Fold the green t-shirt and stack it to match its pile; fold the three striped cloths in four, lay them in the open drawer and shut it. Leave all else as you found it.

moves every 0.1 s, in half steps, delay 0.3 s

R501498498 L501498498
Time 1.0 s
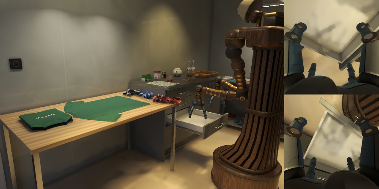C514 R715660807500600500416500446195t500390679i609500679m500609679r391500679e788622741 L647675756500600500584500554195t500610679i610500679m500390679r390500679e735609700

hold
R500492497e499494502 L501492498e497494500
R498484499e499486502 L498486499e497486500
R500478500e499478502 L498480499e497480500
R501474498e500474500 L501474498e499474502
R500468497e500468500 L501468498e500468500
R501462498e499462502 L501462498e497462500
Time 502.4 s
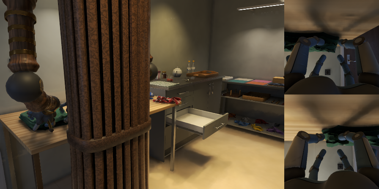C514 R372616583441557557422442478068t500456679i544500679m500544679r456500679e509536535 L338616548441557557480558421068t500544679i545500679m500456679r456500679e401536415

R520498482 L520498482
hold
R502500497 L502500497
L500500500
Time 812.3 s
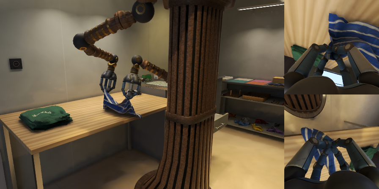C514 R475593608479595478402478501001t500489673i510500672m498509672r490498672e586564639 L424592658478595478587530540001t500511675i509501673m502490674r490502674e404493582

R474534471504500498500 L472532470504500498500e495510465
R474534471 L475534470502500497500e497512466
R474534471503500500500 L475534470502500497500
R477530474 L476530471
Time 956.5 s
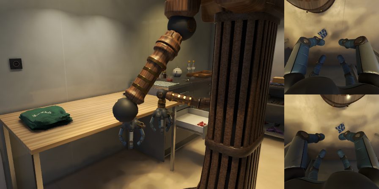C514 R537658612500600500400500499070t500455679i545500679m500545679r455500679e633593572 L483658556500600500501500400070t500545679i544500679m500455679r455500679e483569453

R500536500e497540500 L500536500e498540503
R501538498e497540500 L502538501e499542504
R503540500e497540500 L503540500e500542503
R503540500e497540500 L503540500e500542503
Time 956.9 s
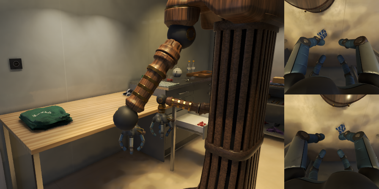C514 R537668612500600500400500499070t500455679i545500679m500545679r455500679e633602572 L483668556500600500501500400070t500545679i544500679m500455679r455500679e483578453

R502538501e497540500 L503536500e500542503
R502540501e497540500 L503538500e500542503
R503538500e497540500 L500538500e499540504
R501536498e497540500 L500536500e499540504
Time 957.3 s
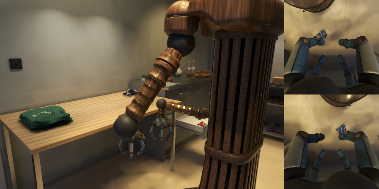C514 R537677611500600500400500499070t500455679i545500679m500545679r455500679e633611572 L483677556500600500501500400070t500545679i544500679m500455679r455500679e483587453

R500540500e497540500 L503540500e500540503
R502540501e497540500 L503540500e500540503
R503538500e497540500 L503538500e500540503
R503536500e497540500 L501536498e500540503
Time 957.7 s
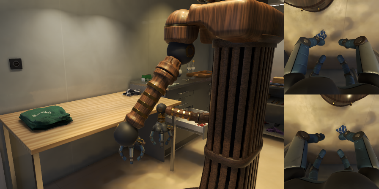C514 R537686611500600500400500499070t500455679i545500679m500545679r455500679e633620572 L483686556500600500501500400070t500545679i544500679m500455679r455500679e483596453

R503536500e497540500 L500536500e498540503
R502540501e497540500 L502540501e499542504
R500542500e497540500 L503540500e500542503
R501538498e497540500 L501536498e500540503
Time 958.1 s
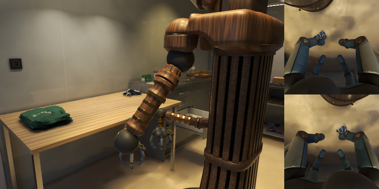C514 R537695611500600500400500499070t500455679i545500679m500545679r455500679e633629572 L483695556500600500501500400070t500545679i544500679m500455679r455500679e483605453

R503536500e497540500 L500534500e499540502
R502540501e497540500 L502538501e499542504
R502538501e497540500 L503540500e499542504
R501538498e497540500 L503540500e500540503
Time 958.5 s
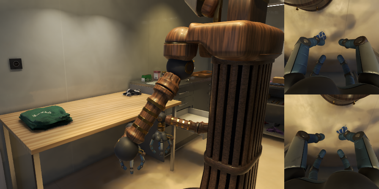C514 R537703611500600500400500499070t500455679i545500679m500545679r455500679e633638572 L483703556500600500501500400070t500545679i544500679m500455679r455500679e483614453

R501538498e497540500 L501536498e499540502
R503542500e497540500 L500540500e500542503
R502538501e497540500 L500538500e499542504
R502540501e497540500 L503538500e499542504
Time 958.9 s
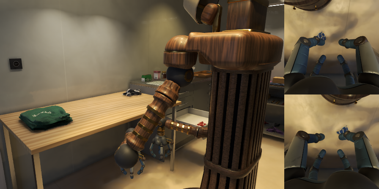C514 R537712612500600500400500499070t500455679i545500679m500545679r455500679e633647572 L483712556500600500501500400070t500545679i544500679m500455679r455500679e483623453

R500538500e497540500 L503538500e500540503
R501538498e497540500 L502540501e500540503
R501538498e497540500 L500538500e500540503
R502538501e497540500 L501536498e500540503
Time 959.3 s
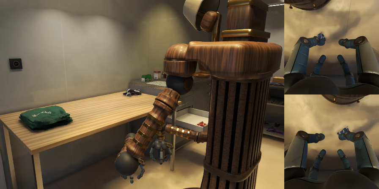C514 R537722612500600500400500499070t500455679i545500679m500545679r455500679e633656572 L483722556500600500501500400070t500545679i544500679m500455679r455500679e483632453

R502538501e497540500 L501536498e500540503
R500540500e497540500 L502538501e499540504
R501540498e497540500 L502540501e499540504
R503536500e497540500 L501536498e499540502
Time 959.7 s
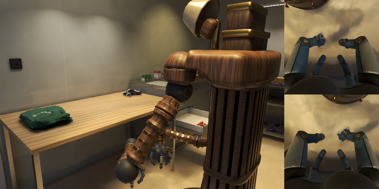C514 R537731611500600500400500499070t500455679i545500679m500545679r455500679e633665572 L483731556500600500501500400070t500545679i544500679m500455679r455500679e483641453

R502530501e497540500 L501530498e497540500
R500524500e497536500 L502524501e496536502
R501518498e497526500 L502518501e498524503
R501512498e497514500 L500510500e500514503
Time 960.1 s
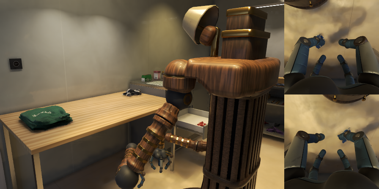C514 R537739611500600500400500499070t500455679i545500679m500545679r455500679e633674572 L483739556500600500501500400070t500545679i544500679m500455679r455500679e483650453

R502506501 L500504500
hold
hold
hold
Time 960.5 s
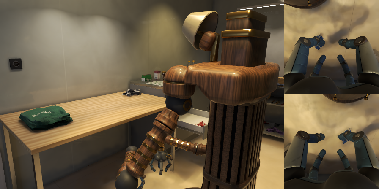C514 R537744611500600500400500499070t500455679i545500679m500545679r455500679e633680572 L483744556500600500501500400070t500545679i544500679m500455679r455500679e482656453

R510498514502500501500 L508520520500500503500i501500500m500499500r499500500e535530520
R519494528505500503500 L513542541502500504500t500501500i502500500e572558536
R523494533504500505500 L516548550502498504500e588562545
R521494532504500505500 L516546550504498505500t500502500i502500500m500499500r498500499e590556546
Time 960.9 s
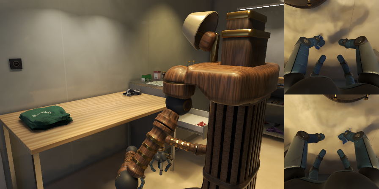C514 R537744612500600500400500499070t500455679i545500679m500545679r455500679e633680572 L483744556499600501501501400070t500545679i544500679m500455679r455500679e482656453

R520494531505500506500 L514546549504500505500m500499500e591550548
R520494534507500505500 L514546549504500505500i502500500m500498500r498500500e592544553
R522494535505500503500 L514546549505500506500t500501500e594538557
R521494532504500505500 L516546550504500508500t500501500m500498500r498500500e596532561
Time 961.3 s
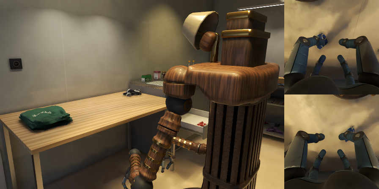C514 R541743619496600503400496499070t500455679i545500679m500545679r455500679e637680572 L486755567498600503502503400073t500546679i546500679m500454679r454500679e500668462

R521492532504500505500 L514546549504500508500r499500500e597526567
R523492533507500505500 L516546550t500502500i501500500r499500500e597518571
R521494532507500505500 L514546549504500505500t500501500m500499500r499500500e587510574
R520494531505500503500 L516544550505500506500t500502500i502500500m500499500r498500500
